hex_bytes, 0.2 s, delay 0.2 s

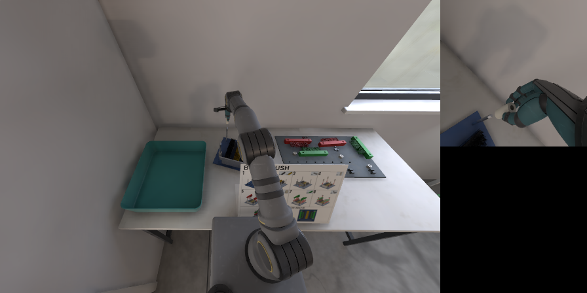R 45 537 666, 0 100 0, 1 0 100, 13, tips 12 26 105, 20 52 105, 5 51 105. Base. Head 0 50. Camera 749, 0 77 64, 100 0 0

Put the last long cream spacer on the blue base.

80880E894800800800FFF800800800800800800800800800800800800800800
